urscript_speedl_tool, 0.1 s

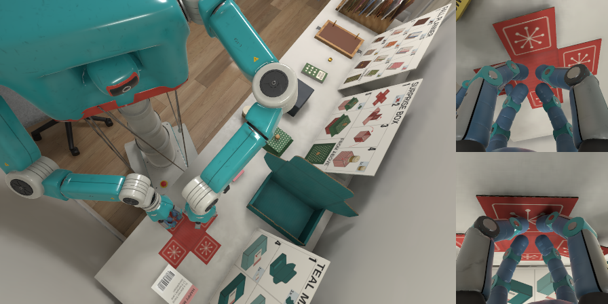R -120 838 67, 39 88 -28, 92 -34 20, 14, tips 0 -14 122, 15 0 123, 0 14 123, -14 0 123. L -29 760 72, -4 99 -12, 99 3 -12, 15, tips 0 14 123, 14 0 123, 0 -15 123, -14 0 123. Base. Camera 856, 7 93 35, 100 -8 0

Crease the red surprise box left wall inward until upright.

speedl(in_tool([0.000, 0.000, 0.000, 0.00, 0.00, 0.00]), a=5) # right
rq_move(206) # right
set_thumb([0.000, 0.000, 0.000]) # right
set_index([0.000, 0.000, 0.000]) # right
set_middle([0.000, 0.000, 0.000]) # right
set_ring([0.000, 0.000, 0.000]) # right
speedl(in_tool([0.044, 0.013, 0.020, 0.13, -0.34, 0.57]), a=5) # left
rq_move(223) # left
set_thumb([0.000, 0.000, 0.000]) # left
set_index([0.000, 0.000, 0.000]) # left
set_middle([0.000, 0.000, 0.000]) # left
set_ring([0.000, 0.000, 0.000]) # left
set_base([0.000, 0.000, 0.00])
